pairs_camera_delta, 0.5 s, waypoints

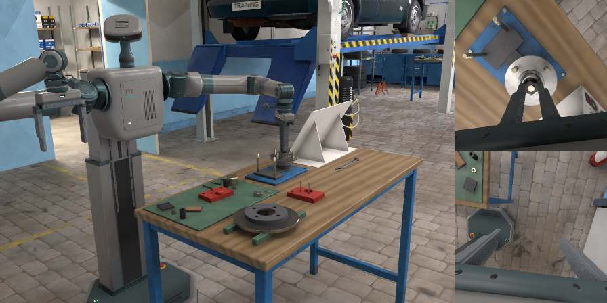R -521 -27 1376, 3 96 27, -67 22 -71, 128. L 259 -16 1968, 3 96 27, -21 -25 94, 26. Base. Camera 621, -3 -96 -27

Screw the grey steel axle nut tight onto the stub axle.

R: position x=+0 y=+0 z=+0 rotation rx=+0.0 ry=+0.0 rz=-0.1 | L: position x=+0 y=+0 z=+0 rotation rx=+0.2 ry=+4.3 rz=+1.2 grip=-9 | base forward=+0 left=+0 turn_left=+0.0
